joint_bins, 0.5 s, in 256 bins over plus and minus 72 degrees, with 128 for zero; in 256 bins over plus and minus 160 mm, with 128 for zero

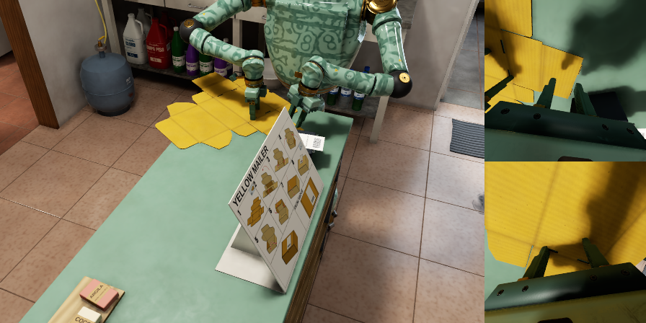R joints 74 37 -92 117 97 -97 13, 373 -115 15, -1 6 -100, -99 -14 0, 64. L joints 61 29 -69 112 93 -107 80, 427 56 55, 11 -23 -97, 48 87 -14, 36. Torso joints 345. Base. Camera 1687 354 950, -71 -28 -65, -38 93 1

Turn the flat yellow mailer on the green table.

128 128 128 128 128 128 128 149 121 127 125 123 115 133 122 83 128 128 128 128
